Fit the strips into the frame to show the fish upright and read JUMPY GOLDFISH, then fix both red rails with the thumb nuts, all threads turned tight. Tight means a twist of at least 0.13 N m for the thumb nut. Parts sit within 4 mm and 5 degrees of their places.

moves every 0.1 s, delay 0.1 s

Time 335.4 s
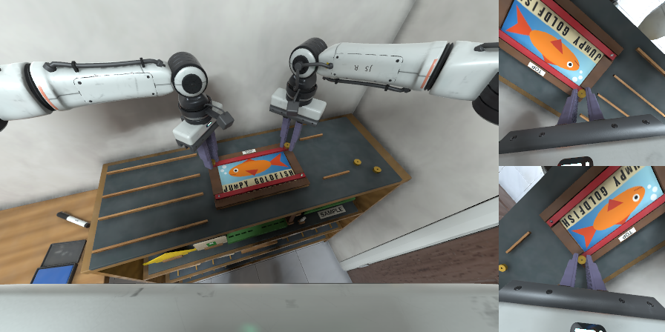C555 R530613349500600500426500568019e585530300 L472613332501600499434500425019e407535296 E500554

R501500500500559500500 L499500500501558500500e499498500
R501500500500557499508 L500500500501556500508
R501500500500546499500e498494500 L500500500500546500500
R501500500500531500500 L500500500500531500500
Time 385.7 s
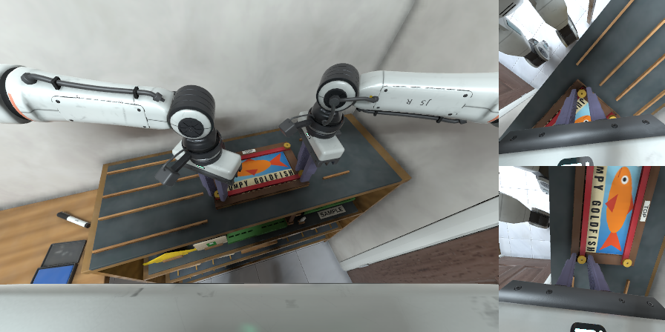C555 R538613322500600500476500597027e604534290 L479613306500600500407500537027e406530295 E500554

R500500500500448500500 L500500500500447500500e500499500
R500500500500443500500 L500500500500442500500
R500499500500442500500e500498500 L500500500500442500500
R500500500500441500500 L500500500499442500500
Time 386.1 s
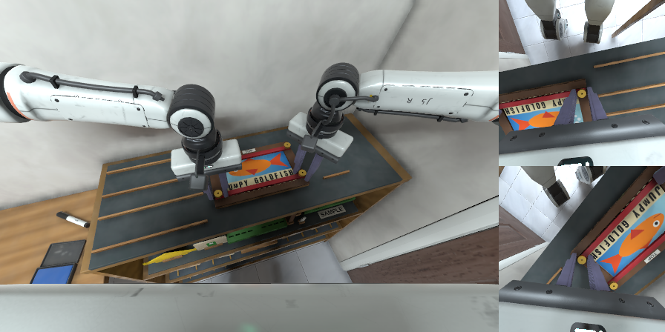C555 R538612322500600500412500547027e604532290 L479612306500600500410500456027e406530295 E500554

R500501500500441500500 L500500500500441499500e501500500
R500501500500442500500 L500500500500441500500
R500500500500442500500 L500500500500442500500
R500500500500442500500 L500500500500442500500e500500500
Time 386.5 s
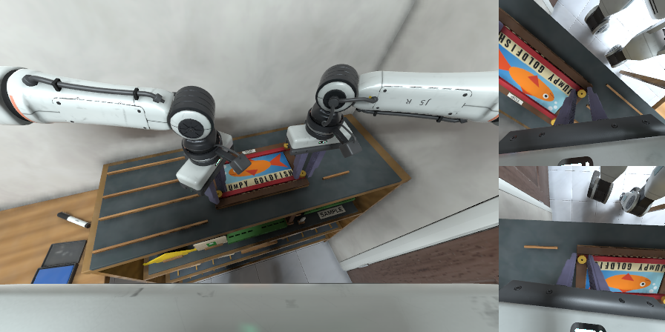C555 R538613322500600500408500461027e604533290 L479613306500600500478500402027e406532295 E500554

R500499500500442500500e500498500 L500500500500442500500
R500499500499441500500 L500500500500442500500
R500500500499441500500 L500500500500442499500
R500501500500442500500 L500500500499442499500
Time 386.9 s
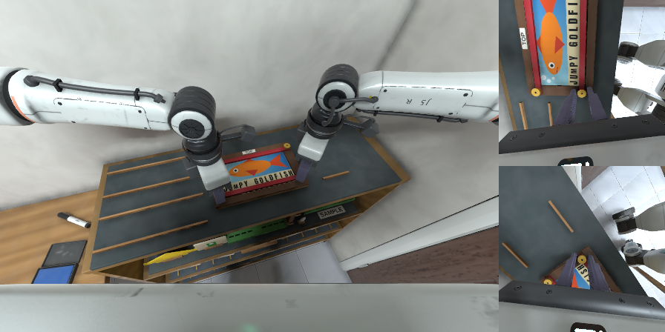C555 R538613323500600500462500408027e604533290 L479613306500600501552501415027e406532296 E500554

R500500500500442500500 L500500500499441500500e500500500
R500500500500442500500e498497501 L500500500500441500500
R500500500500442500500 L500500500500442500500
R500500500499442500500 L500500500499442500500
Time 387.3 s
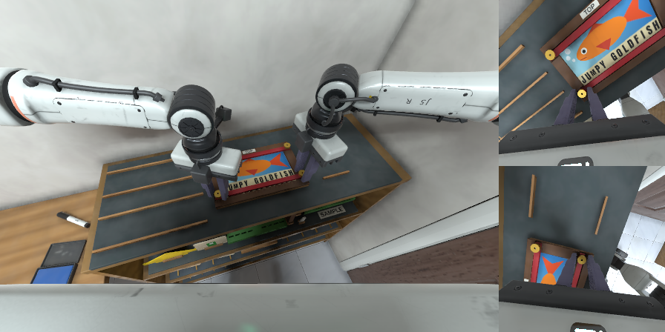C555 R538613322500600500548500412027e604532290 L479613306500600500599500488027e406532295 E500554

R500500500499442500500 L500501500499442500500e500501500
R500500500500441500500 L500500500500442500500
R500500500500443500490 L500499500500444500491
R500500500500454500500e498497501 L500500500500454500500
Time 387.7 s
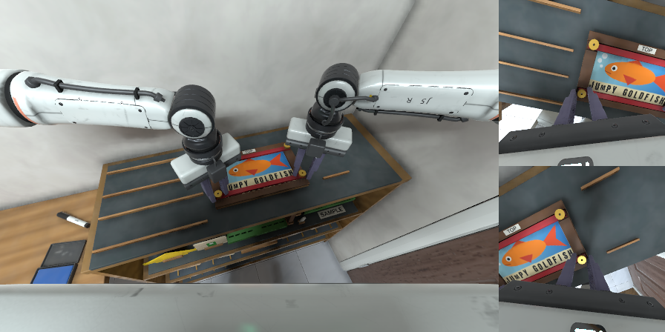C555 R538613322500600500600500493027e604533290 L479612306500600500565500576027e406533295 E500554

R500500500500467500500 L500500500500467500500
R500500500500482500500 L500500500500482500500
L500500500500494500497
hold
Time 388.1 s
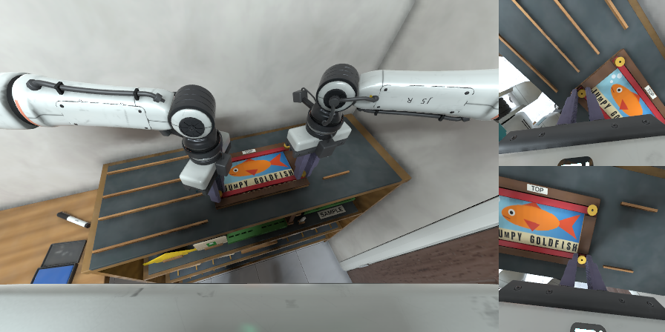C555 R538613322500600500594500534020e604532290 L479613306500600500528500596020e406534295 E500554

hold
hold
hold
R500500500500513500500 L500500500500513500500
R500500500500527500500 L500500500500527500500
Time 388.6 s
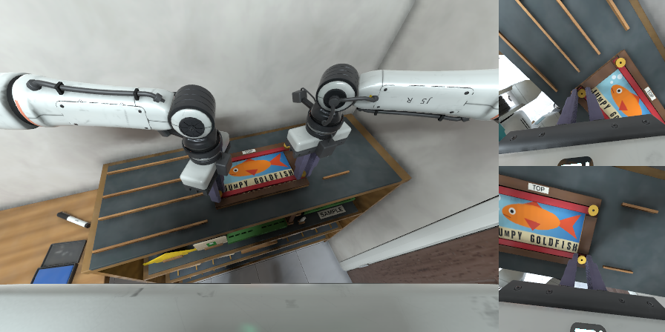C555 R538613322500600500597500526020e604532290 L479613306500600500535500594020e406534295 E500554

R500500500500541500500 L500500500500541500500e500495500
R500500500500552500500 L500500500500552500500
R500500500500557500500 L500500500500557500500
R500500500500558500500e500499500 L500500500501558500500
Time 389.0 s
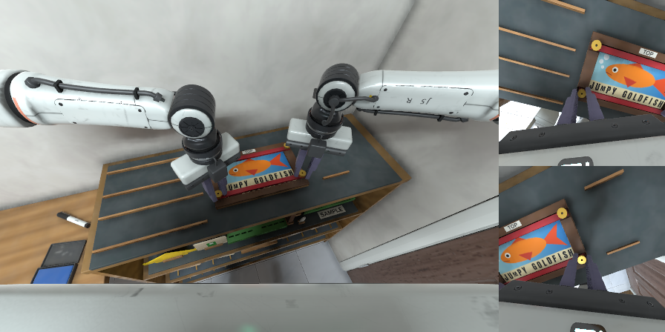C555 R538613322500600500589500455020e604533290 L479613306500600500589500546020e406533295 E500554

R500500500500559500500 L500500500501559500500
R500500500500559500500 L500500500500559500500
R500500500500558500500 L500500500500558500500e501497500
R500500500500558500500e499498500 L500500500500558500500e499496500
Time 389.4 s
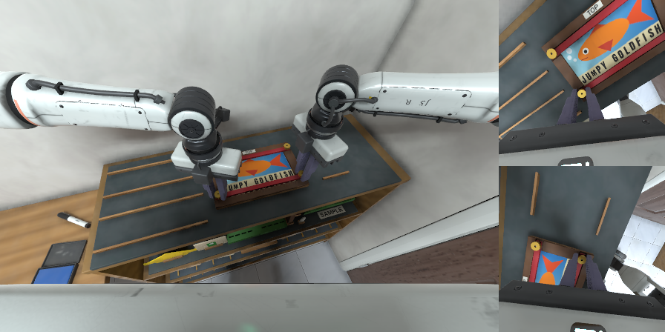C555 R538613322500600500521500402020e604533290 L479613306500600500592500460020e406532295 E500554

R500500500500558500500 L500500500500558500500
R500500500500558500500 L500500500500558500500
R500500500500559500500 L500500500500559500500e500497500
R500500500500559499500e500499500 L500500500501559500500
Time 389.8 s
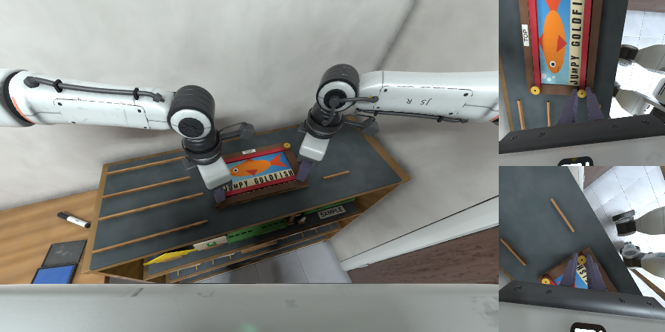C555 R538613322500600500437500422020e604533290 L479613306501600500526500403020e406531295 E500554

R500500500500558499500 L500500500501558500500
R500500500501558500500 L500500500500558500500
R500500500501558500500 L500500500500558500500e500497500
R500500500500558500500 L500500500501558500500
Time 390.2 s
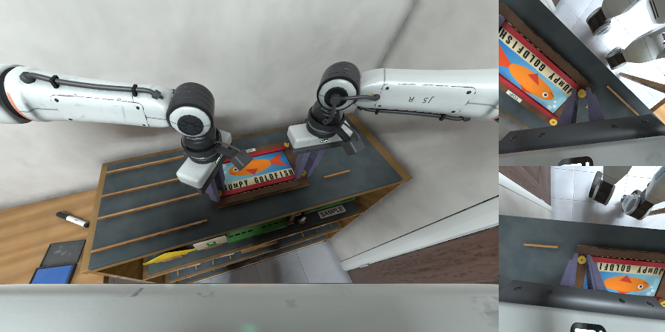C555 R538612322500600500400500500020e604532290 L479612306501600500442500419020e406530295 E500554

R500500500500559500500e500498500 L500500500501559500500
R500500500500559500500 L500500500501559500500
R500500500500558500500 L500500500501558500500
R500500500500556500508 L500500500500556500508e500498500
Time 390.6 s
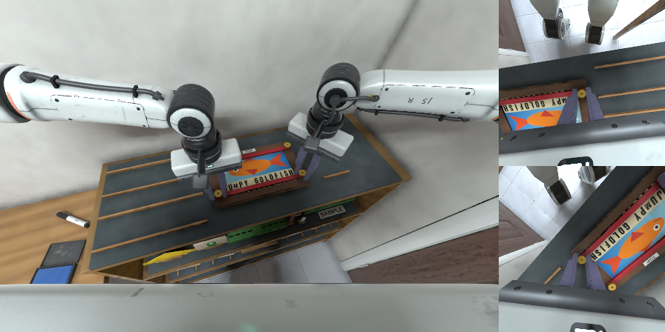C555 R538612322500600500429500570020e604532290 L479612306500600500401500483020e406530295 E500554

R500500500500546499500 L500500500500546500500
R500500500500531500500 L500500500500531500500
R500500500500505500500 L500500500500505500500
R500500500500480500500 L500500500500480500500
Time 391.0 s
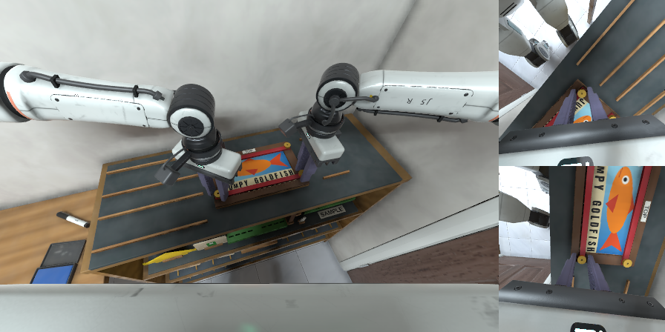C555 R538613322500600500476500597028e604533290 L479612306500600500407500537028e406530295 E500554

R500500500500460500500e500497500 L500500500500460500500e500499500
R500500500500448500500 L500500500500448500500
R500500500500443500500 L500500500500443500500
R500500500500442500500 L500500500500442500500e500501500
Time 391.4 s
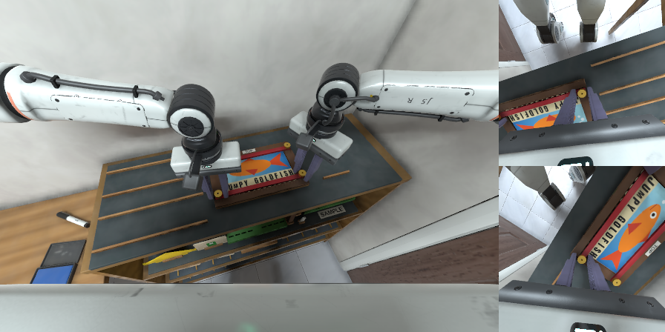C555 R538613322500600500418500557028e604533290 L479612306500600500406500466028e406531295 E500554

R500500500500441500500 L500500500500442500500
R500500500500441500500 L500500500500441500500e499499500
R500500500500442500500 L500500500499441500500
R500500500500442500500 L500500500500442500500
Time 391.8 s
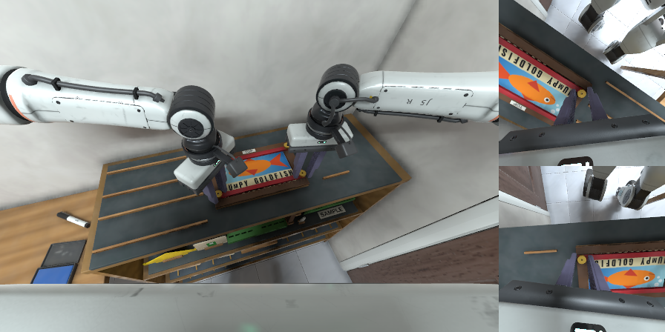C555 R538613323500600500404500472028e604533290 L479613306500600500467500406028e406531295 E500554

R500500500499442500500 L500500500500442500500e500499500
R500500500500442500500 L500500500500442500500
R500500500500442500500 L500500500500442500500
R500500500500441500500 L500500500500441500500
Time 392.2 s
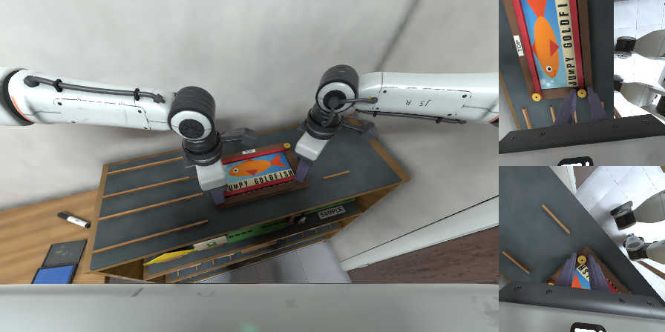C555 R538613322500600500452500413028e604533290 L479613306500600500542500409028e406531295 E500554

R500500500500441500500e499496501 L500500500499441499500e500500499
R500500500500442500500 L500500500499442499500
R500499500500442500500 L500500500500442500500
R500500500499442500500 L500500500500442500500
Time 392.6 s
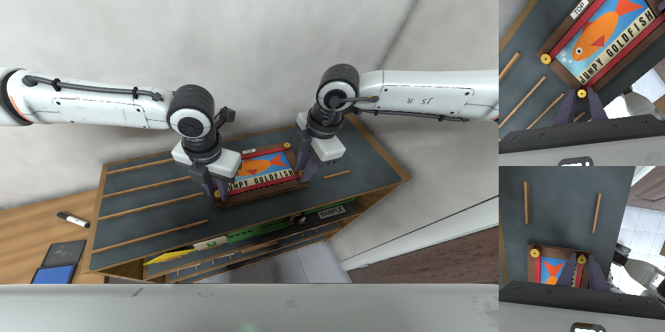C555 R538613322500600500538500407028e604532290 L479612306501600500597499476028e406532295 E500554

R500501500499442500500 L500500500500442500500e500500500
R500500500500442500500 L500500500500442500500
R500500500500441500500e500497500 L500500500500442500500
R500500500500443500490 L500500500499443500490
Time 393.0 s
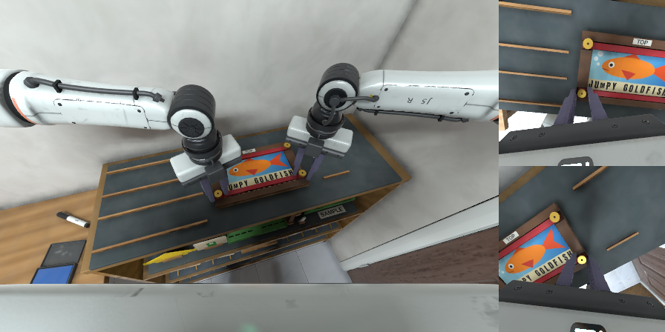C555 R538613322500600500596500471028e604532290 L479612306500600500580500560028e406532295 E500554

R500500500500454500500 L500500500500454499500e498500499
R500500500500467500500 L500500500500467499500
R500500500500483500500 L500500500500482500500
R500500500500495500500
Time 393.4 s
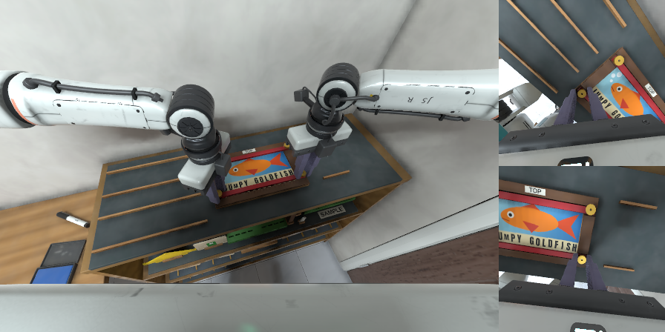C555 R538613322500600500595500532020e604532290 L479612306501600500530500595022e405533295 E500554

R500500500500499500497
hold
hold
hold
R500500500500513500500 L500500500500512500500
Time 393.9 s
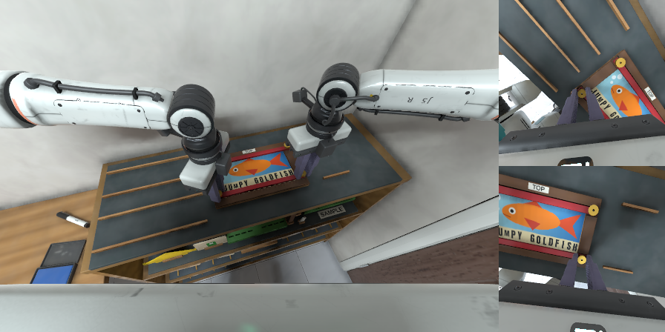C555 R538613322500600500594500534020e604532290 L479612306500600500528500596020e406533295 E500554

R500500500500527500500 L500500500500527500500
R500500500500541500500e498497501 L500500500500541500500
R500500500500552500500 L500500500500552500500
R500500500500557500500 L500500500500557500500e500497500
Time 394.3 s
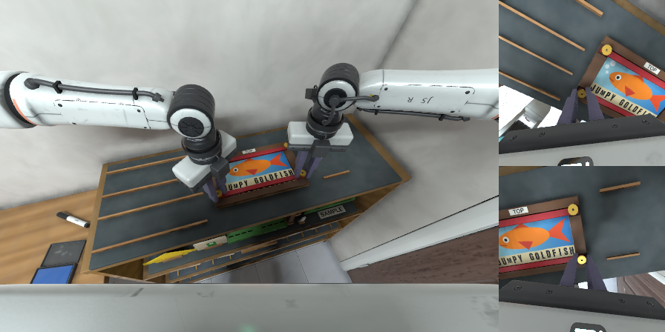C555 R538613322500600500599500486020e604532290 L479612306500600500569500572020e406533295 E500554

R500500500500559499500 L500500500500559500500
R500500500500559499500 L500500499500559500500e500498500
R500500500500558500500 L500500499501558500500
R500500500501558500500 L500500499501558500500e500497500
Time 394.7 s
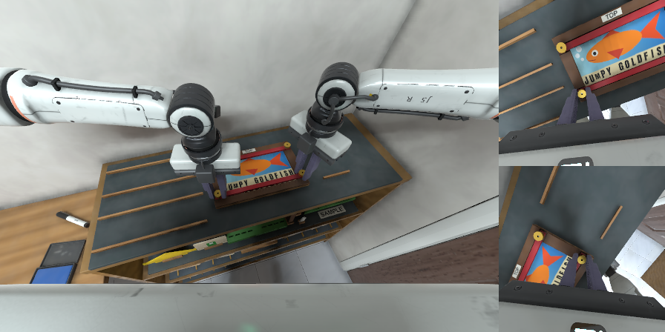C555 R538612322500600500542500409020e604532290 L479612306500600500598500481020e406532295 E500554

R500500500501558500500 L500500499500558500500
R500500500500558500500 L500500500500559501500
R500500500500559500500e500498500 L500500500500559501500e502497501
R500500500501559500500 L500500500500558500500
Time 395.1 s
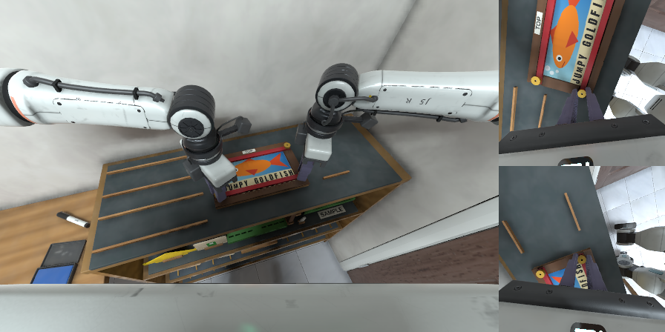C555 R538613322500600500456500410020e604532290 L479613306500600500547500412020e406532295 E500554

R500500500501558500500 L500500500500558500500
R500500500500558500500 L500500500500558500500e500498500
R500500500500558500500 L500500500500558500500
R500500500500558500500e500499500 L500500500501559500500
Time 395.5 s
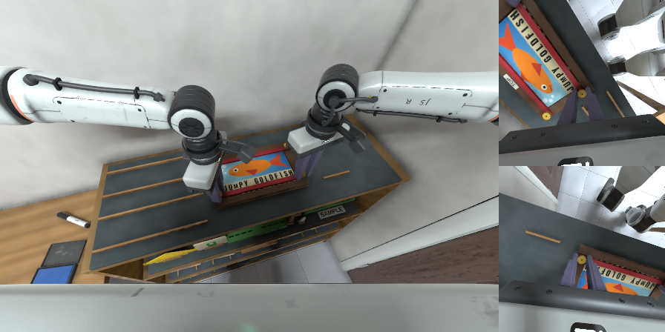C555 R538613322500600500403500478020e604533290 L479613306500600500461500408020e406531295 E500554

R500500500500559500500 L500500500501559500500
R500500500500559500500 L500500500500558500500
R500500500500558500500e500499500 L500500500500558500500e501501500
R500500500500558499500 L500500500501558500500e501497500
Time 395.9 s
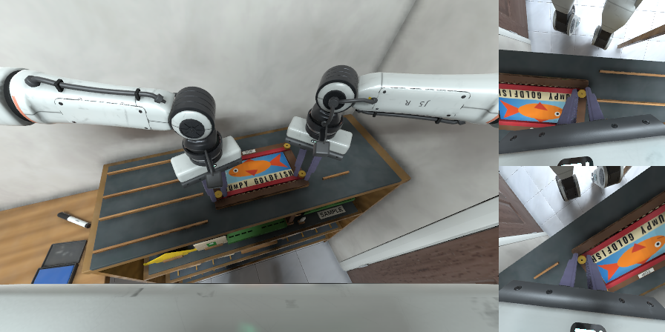C555 R538613322500600500415500553020e604534290 L479613306500600500408500462020e406531295 E500554

R500500500500556499507 L500500500501556500508
R500500500501546500500 L500500500500546500500
R500500500500531500500 L500500500500531500500
R500500500500506500500 L500500500500506500500
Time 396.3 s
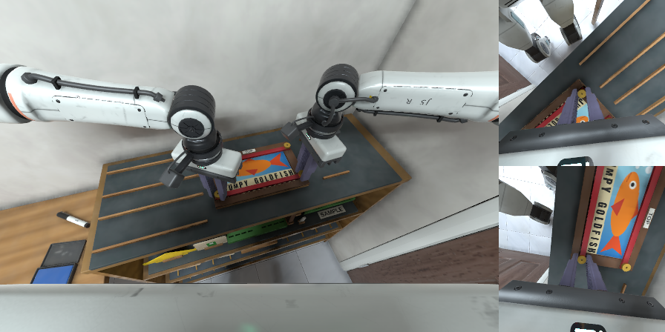C555 R538613322500600500478500598027e604533290 L479613306500600500408500539028e406530295 E500554

R500500500500480500500 L500500500500481500500e500498500
R500500500500460500500 L500500500500460500500
R500500500500448500500 L500500500500447500500
R500500500500443500500e501497499 L500500500500442500500e499500500
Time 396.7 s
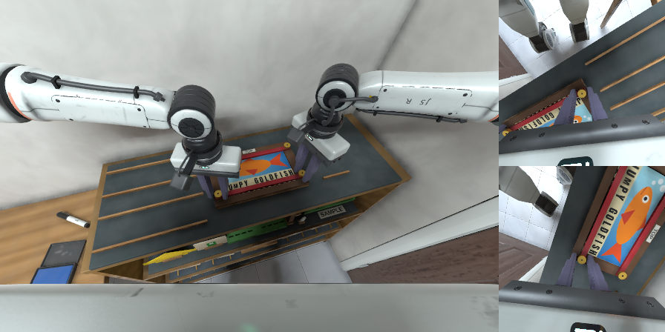C555 R538613322500600500441500580027e604533290 L479612306500600500400500499028e406530295 E500554

R500500500500441500500 L500500500500442500500
R500500500500441500500 L500500500500442500500
R500500500499442500500 L500501500500442500500e499500500
R500500500499442500500 L500500500500441499500
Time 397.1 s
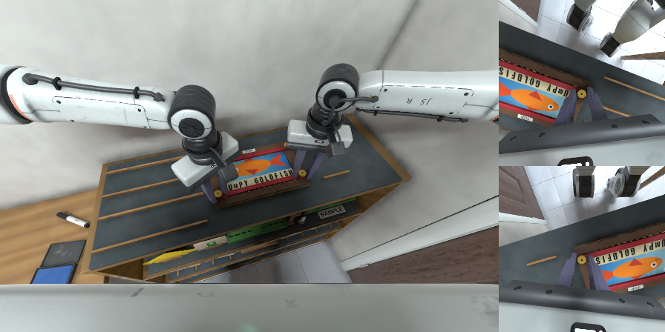C555 R538613322500600500400500504027e604533290 L479613306500600500438500422028e406531295 E500554

R500500500500441500500 L500499500500441499500
R500500500500441500500e500497500 L500500500499442500500e500500500
R500500500500442500500 L500500500499442500500
R500500500500442500500 L500500500500442500500
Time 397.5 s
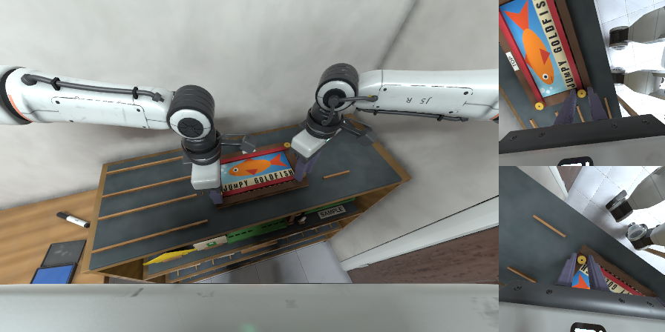C555 R538613322501600500443500418027e604532290 L479612306500600500532500405028e406531295 E500554

R500500500500442500500 L500500500500442500500
R500500500499442500500 L500500500500442500500e500500500
R500500500499442500500e500497500 L500500500499441500500
R500500500500442500500 L500500500499441500500
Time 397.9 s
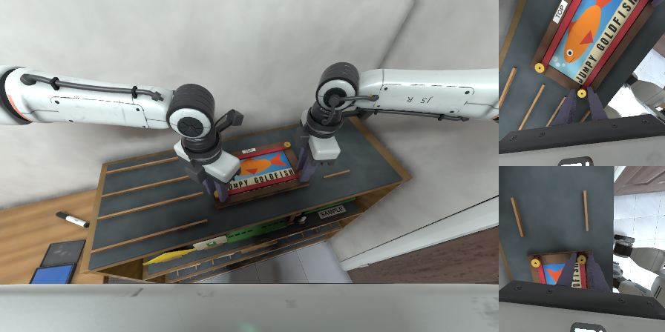C555 R538612322501600500527500404027e604531290 L479612306500600500594500466028e406531295 E500554

R500500500500441500500 L500500500500442500500
R500500500499441500500 L500501500500442500500
R500500501499442500500 L500500500500442500500e500501500
R500500500500442500500 L500500500500442500500
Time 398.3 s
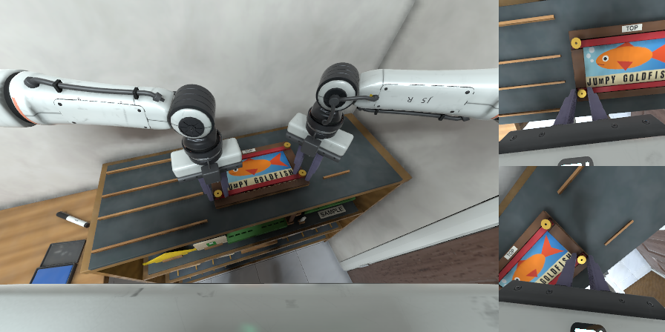C555 R538613322500600500592500461027e604532290 L479613306500600500586500551028e406533295 E500554

R500500500500444500490 L500500500500444499490
R500500500500454500500 L500500500500454499500e499500499
R500500500500467500500 L500500500500467500500
R500500500500482500500 L500500500500482500500
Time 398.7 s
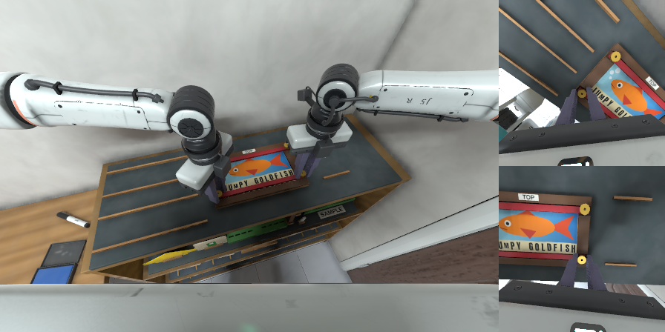C555 R538613323500600500596500529020e604532290 L479613306500600500533500594019e406533295 E500554

hold
hold
hold
hold
R500500500500513500500 L500500500500512500500
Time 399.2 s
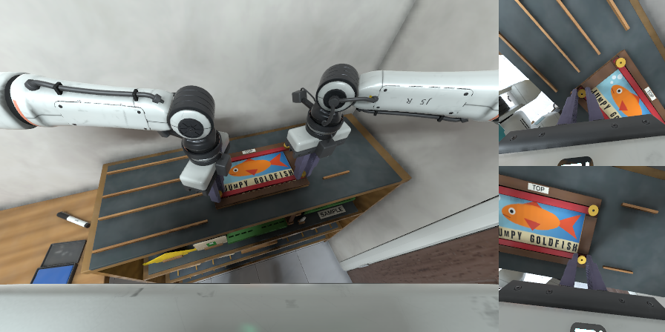C555 R537613323500600500594500534020e604532290 L479613306500600500528500596019e406533295 E500554

R500500500500527500500e498497501 L500500500500527500500
R500500500500541500500 L500500500500541500500
R500500500500552500500 L500500500500552500500
R500500500500557500500 L500500500500557500500e500496500
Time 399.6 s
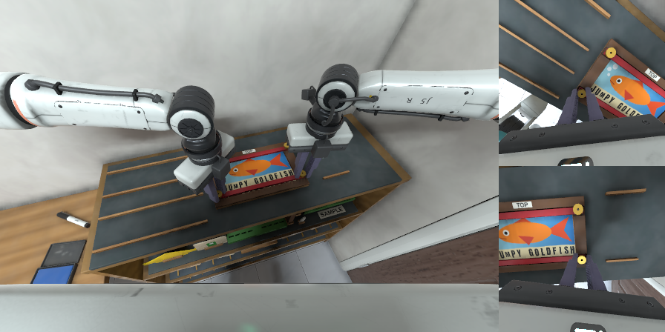C555 R538613323500600500599500486020e604532290 L479613306500600500569500572019e405533295 E500554

R500500500500558500500 L500500500500559500500
R500500500500558500500 L500500500501559500500
R500500500500558500500e500498500 L500500500501558500500e499502500
R500500500500559500500 L500500500500558501500e502496501
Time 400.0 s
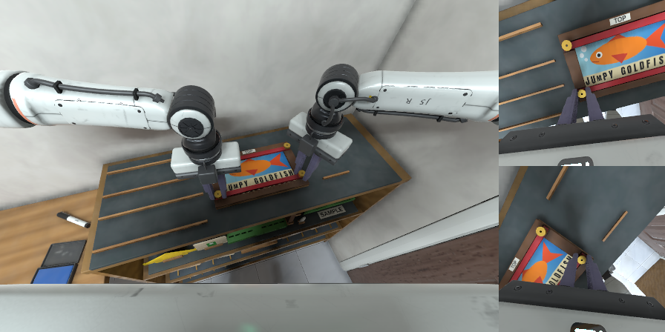C555 R538613322500600500561500421020e604533290 L479613306501600500600499503019e405533295 E500554

R500500500500559500500 L500500500500558501500
R500500500500558500500 L500500500500558500500
R500500500500558500500 L500500500500559500500e500497500
R500500500500558500500e498499501 L500500500501559500500
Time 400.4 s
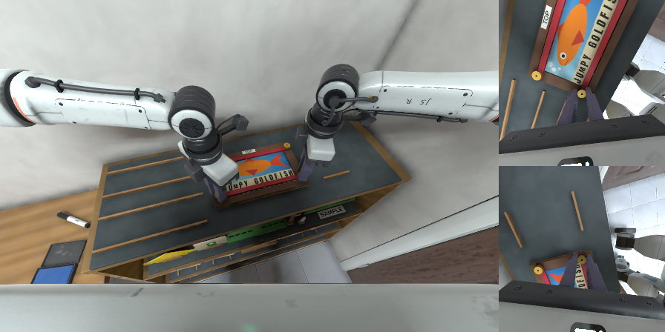C555 R538613322500600500477500403020e604533290 L479613306500600500566500424019e406532295 E500554

R500500500500558499500 L500500500501558500500
R500500500500559499500 L500500500500558500500
R500500500501559500500 L499500500500558500500
R500500500501558500500e501499499 L499500500501558500500
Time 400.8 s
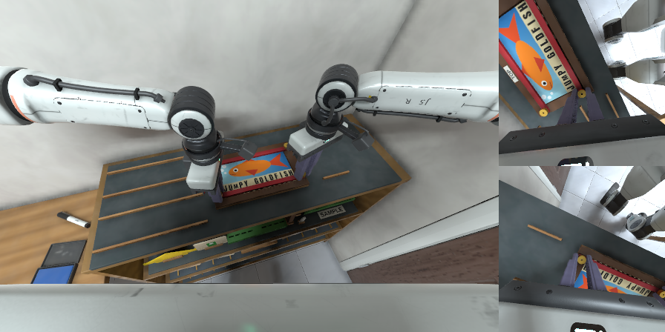C555 R538613322500600499405500467020e604533290 L479613306500600500471500404019e406531295 E500554

R500500500500558499500 L500500500501559500500
R500500500500558499500 L500500500501559500500e501496500
R500500500500558500500e500500500 L500500500500558500500
R500500500500559500500 L500500500500558500500
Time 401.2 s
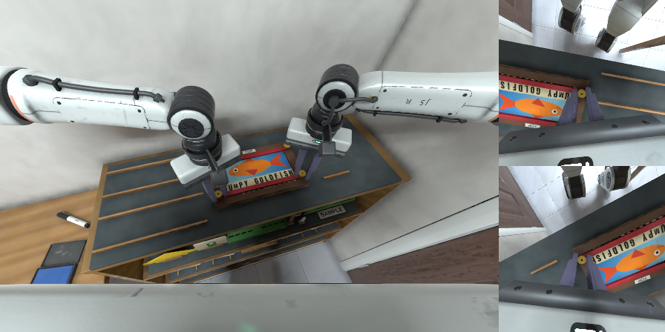C555 R538612322500600500415500552020e604533290 L479612306501600500407501462019e406529295 E500554

R500500500500557500510 L500500500501556500508
R500500500500546500507 L500500500501546500500
R500500500500531500500 L500500500500531500500
R501500500500505500500e499497500 L500500500500506500500e500502500
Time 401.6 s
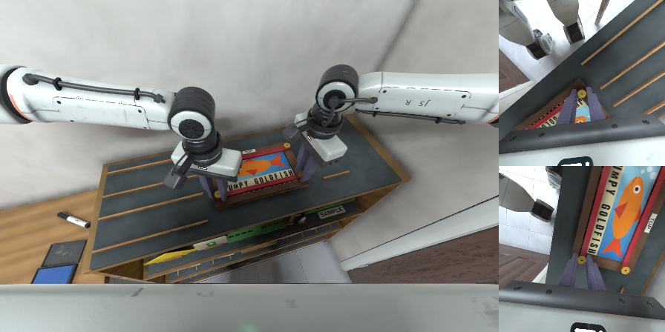C555 R537613322500600500469500595020e604534290 L479613306500600500405500530027e406530295 E500554

R501500500500480500500 L500500500500480500500e500498500
R500500500500460500500 L500500500500460500500
R499500500500447500500 L500500500500448500500
R499500500500443500500 L500500500500443500500e500500500
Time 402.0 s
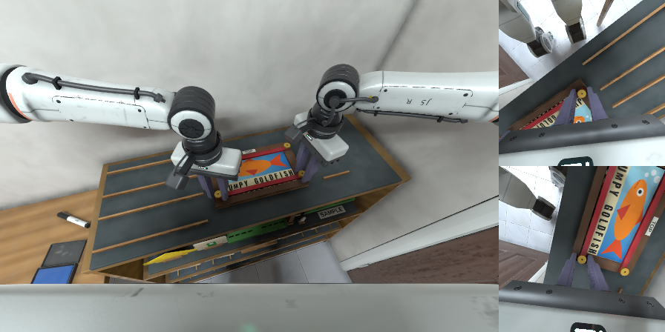C555 R538613322500600500449500586027e604533290 L479613306500600500400500509027e406530295 E500554

R500500500500442500500 L500500500500441500500
R500500500500441500500 L500500500500441500500
R500500500500442500500e500497500 L500500500499442500500e500501500
R500500500500442500500 L500500500500442500500
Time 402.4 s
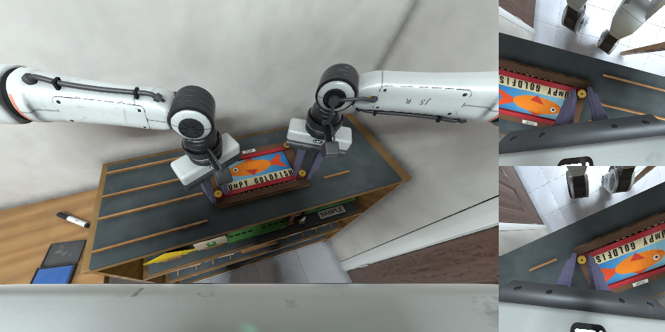C555 R538613322500600500401500515027e604533290 L479613306500600500430500429027e406531295 E500554

R500500500500441500500 L500500500500442500500
R500500500500441500500 L500500500500442500500e499501500
R500500500499442500500 L500500501500441500500
R500501500499442500500 L500500500500441500500e500500500
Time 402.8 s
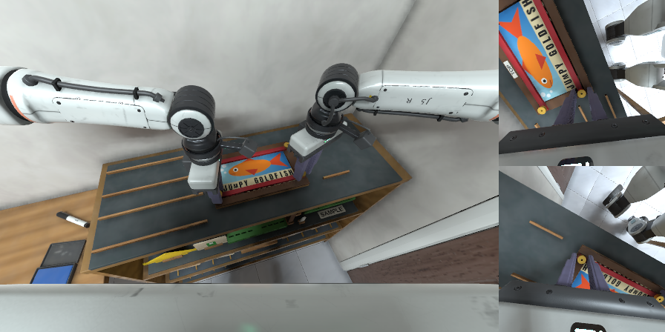C555 R537613322501600500426501433027e604532290 L479613306500600500511500401027e406531295 E500554

R500501500500442500500e500498500 L500500500499442499500
R500499500500442500500 L500499500500442499500
R500499500500442500500 L500500500500442500500
R500501500499442500500 L500501499499442500500
